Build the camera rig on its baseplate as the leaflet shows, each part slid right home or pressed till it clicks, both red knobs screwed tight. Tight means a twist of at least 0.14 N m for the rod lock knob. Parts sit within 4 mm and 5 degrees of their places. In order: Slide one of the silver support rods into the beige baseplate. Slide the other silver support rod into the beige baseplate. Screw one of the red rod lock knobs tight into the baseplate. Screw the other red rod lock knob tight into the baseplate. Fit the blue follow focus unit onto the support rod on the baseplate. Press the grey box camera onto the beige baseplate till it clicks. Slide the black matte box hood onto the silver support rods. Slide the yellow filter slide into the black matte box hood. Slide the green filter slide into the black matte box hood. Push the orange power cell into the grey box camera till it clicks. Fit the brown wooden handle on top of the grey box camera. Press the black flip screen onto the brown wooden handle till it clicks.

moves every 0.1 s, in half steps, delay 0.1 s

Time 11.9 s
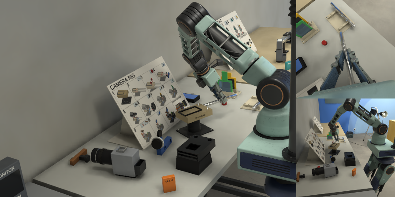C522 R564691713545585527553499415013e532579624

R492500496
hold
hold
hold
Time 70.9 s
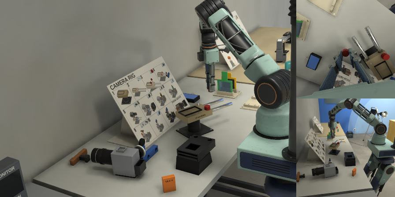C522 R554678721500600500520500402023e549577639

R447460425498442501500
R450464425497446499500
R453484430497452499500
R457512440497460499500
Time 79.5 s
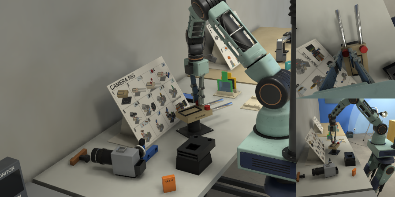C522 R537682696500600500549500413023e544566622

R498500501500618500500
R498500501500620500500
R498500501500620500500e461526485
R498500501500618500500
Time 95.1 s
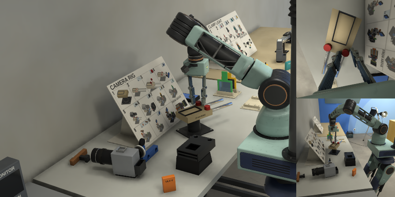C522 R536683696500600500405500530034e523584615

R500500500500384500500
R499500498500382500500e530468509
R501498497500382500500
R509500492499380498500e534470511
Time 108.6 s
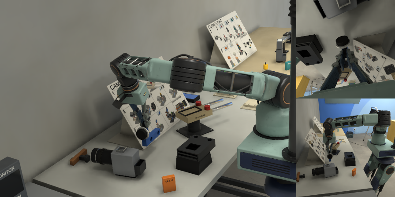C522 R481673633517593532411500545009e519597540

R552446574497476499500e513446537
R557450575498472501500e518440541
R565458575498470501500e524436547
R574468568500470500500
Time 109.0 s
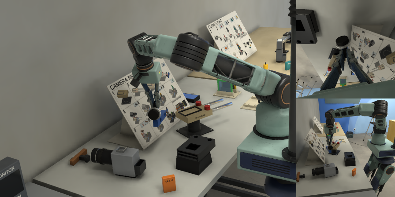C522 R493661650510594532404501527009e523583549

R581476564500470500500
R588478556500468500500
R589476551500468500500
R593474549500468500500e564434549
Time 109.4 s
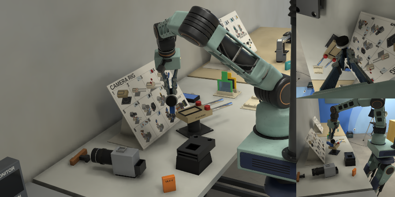C522 R510655664501594533400500504009e532568559

R590474548500468500500
R593478549503468501500
R593482549503470501500
R593490546503472501500
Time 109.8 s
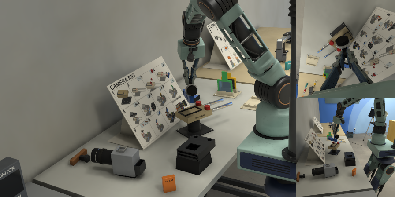C522 R530650675492594533402499480009e548553571

R593496549503472501500
R593504546504474499500e580472562
R589512544504476499500e547488555
R584522540504480499500e511502555
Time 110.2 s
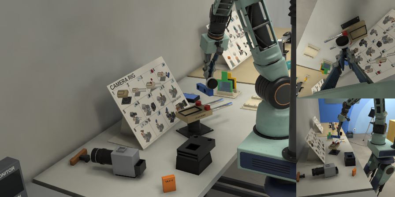C522 R551649686484594532409498460009e567545585

R579532539503484501500e481514558
R578540537503490501500e474520568
R581548538502494499500e481522575
R580558533e488526583
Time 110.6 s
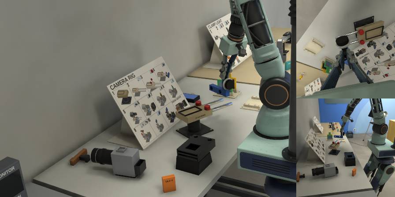C522 R568656694479593531415498448009e567547599

R576566531e500528587
R551558519e508522562
R516540499e503510527
R492518488
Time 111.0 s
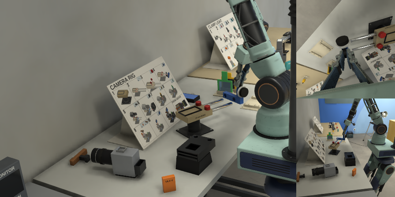C522 R583670701478593531415498447009e566553616

R492504491
hold
hold
hold
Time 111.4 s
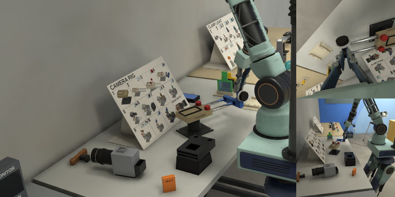C522 R582673700479593531415499447009e566553616

R498498497
R494498494502500499500
R491498494
R491496494503500501500
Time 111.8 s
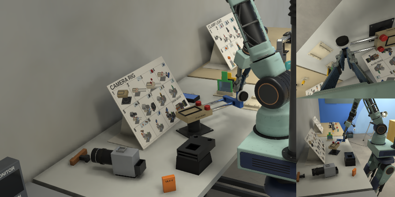C522 R581673699479593532415499447009e566552616

R491498494
R490498492
R490498492
R491498494
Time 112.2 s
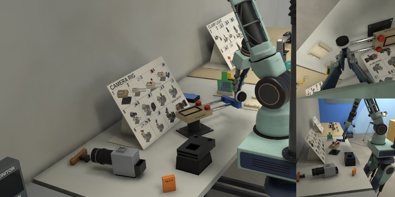C522 R579672698479592533415500447009e566551613

R491498494
R491498494
hold
hold
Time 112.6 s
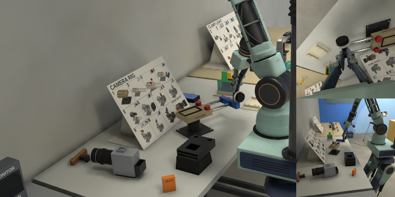C522 R577672697479592533415500447009e566551612

hold
R479498487
R459498475
R446498466
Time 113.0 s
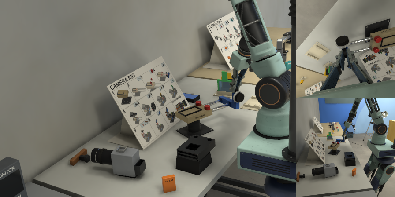C522 R575672696479592533415500447009e567550610

R446498466
R446498466e498492465
R446498466
R450498469
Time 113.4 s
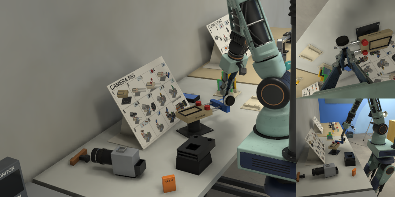C522 R564672688479592533415500447009e567548602

R455498472
R467498479
R479498487
R491498494
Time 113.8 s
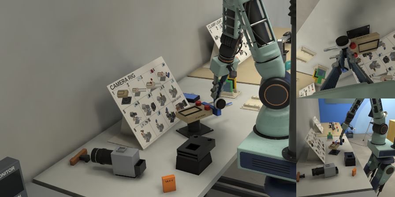C522 R554672682480592533415500447009e567546596

hold
hold
R499500498498498501512
hold
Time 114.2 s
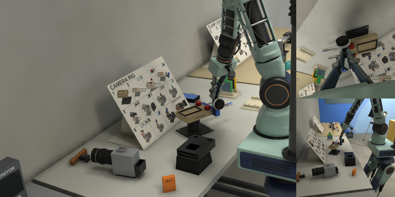C522 R553672682480592533415500447009e567546596

hold
R500500500
hold
hold
R506474491
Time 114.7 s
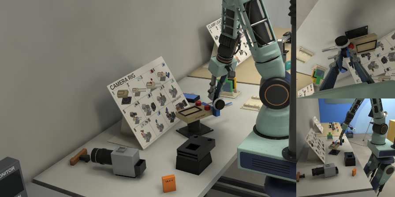C522 R553672682479592532416500446021e567546596

R508450483500502500500
R494452477499506503500
R478468478496512505500
R469474480494516506500e494500463
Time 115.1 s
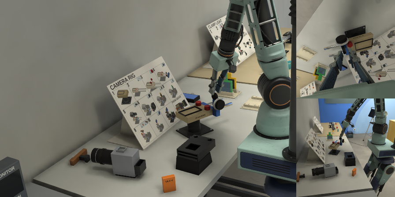C522 R553664678479592533414499448021e576543589

R461476478494520509500e457508454
R431484472492532513500e432516452
R407494469487546516540
R398502467483552521540
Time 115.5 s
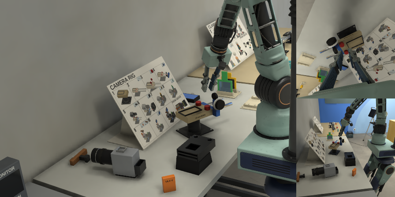C522 R543659673478592532407490464021e568545580

R396506464481556522540
R404506461480558523540
R404508458480560523540
R409510458480560523528
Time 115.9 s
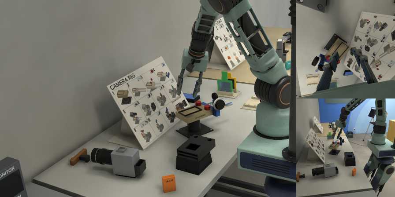C522 R521660665477593528404474507058e551552570

R415514456480560523500
R421514450478560524500
R426514444477560523500e468538452
R433514436477560520500e475540445
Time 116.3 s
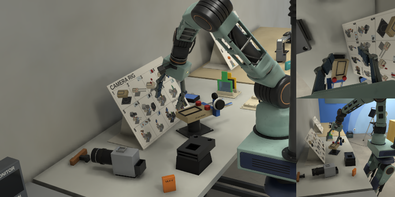C522 R502663655473593525423464553086e539561560

R436514430477558520500e485536442
R442512424476560521500e494534441
R444514420475560519500e500534440
R445516414473560518500e505536439
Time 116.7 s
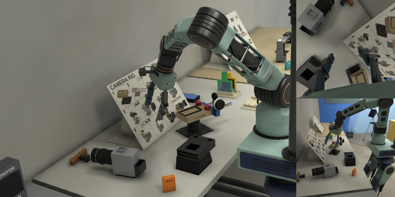C522 R489666641470593522455467583086e535570547

R445516411475560517500
R444518410477556516500
R445522411476552514500
R444530412477548513500e507540452
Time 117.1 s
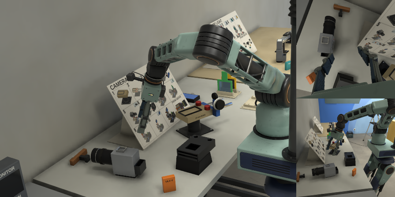C522 R476670620468593518506483598086e537579533

R448536426481540511500e500542461
R460544455486526507500e489534481
R473542485493514504500
R487524499497506502500
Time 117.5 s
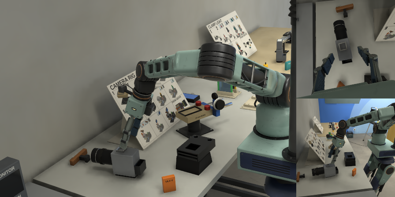C522 R465678604466593515536498593086e537588525

R497508499
hold
hold
R493518504
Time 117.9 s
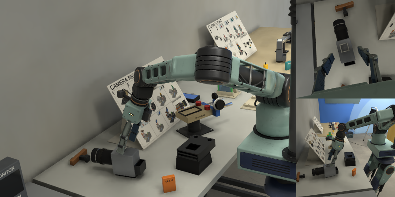C522 R463681603466593514538500592086e535589525

R487536506500498500500
R483546507
R483546507
R484542506e476528507
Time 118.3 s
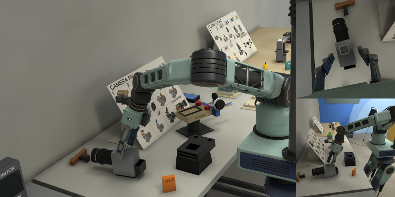C522 R461688604466593514537500593086e531592527

R486534504e482524505
R492522503e489514505
R498506501e497504502
hold
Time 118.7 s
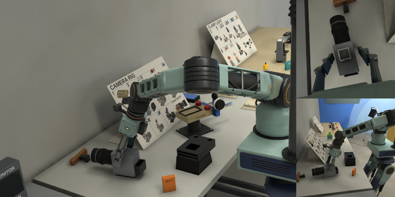C522 R458695605466593514537500593086e527597529

R502500499500500500460
R500500500
hold
hold
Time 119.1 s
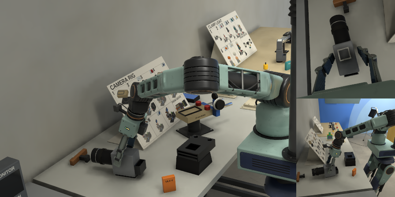C522 R458695605465593514537500593083e527597529

hold
hold
hold
hold
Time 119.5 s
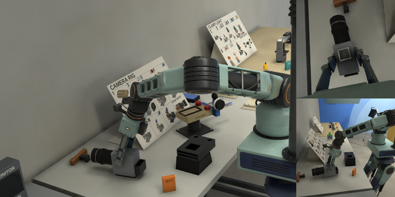C522 R458695605465593514537500593057e527597529

hold
hold
R501474502500498500500
R503446505502492499500
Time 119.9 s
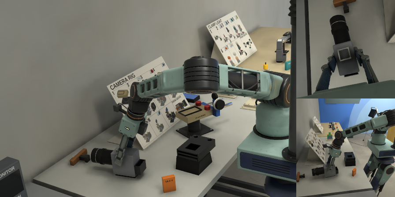C522 R458695605466593514537500593057e527597529

R516426523510472493500e514466507
R533424543520452487500
R538434554522442483500
R540446553521440481500
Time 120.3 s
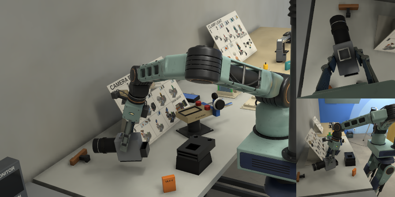C522 R463681612470594514512489599057e529590531

R539456551518438481500e497470531
R537460548518438481500
R537464548518438481500
R536466546517440482500
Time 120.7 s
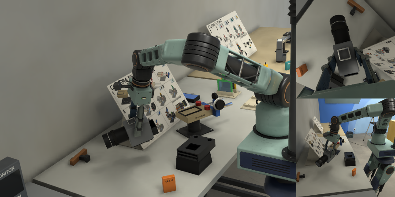C522 R471673623478596515463477590057e529583538

R534466544514438481500
R533468543511438481500e502474535
R534470540511438481500e503478534
R534470540510438479500
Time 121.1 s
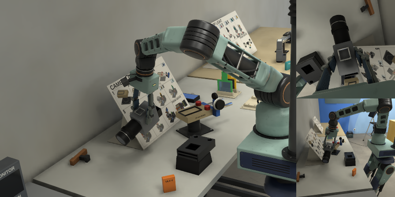C522 R479667633486598516423479560057e529577546

R533470538510438479500
R533472538508438480500
R533472538505436479500
R534472540503438479500e507476539
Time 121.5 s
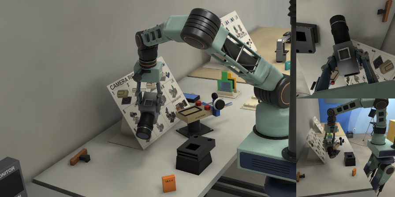C522 R486661641494598518402491516057e531571554

R534474540502436477500
R534476537502438477500
R534474537501438480500
R536474539498438479500
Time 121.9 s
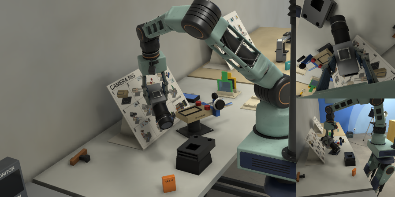C522 R494657650503598519406509467057e533566563

R534476540497438478500e510486539
R532476541497438478500e507490539
R534476540494438477500e510488539
R536474543493438478500e509488542
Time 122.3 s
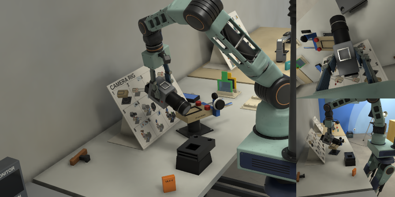C522 R501652659511598519434521428057e535562571

R536478546493438478500
R537482545492438477500
R544488545491438475500
R551498543489438476500
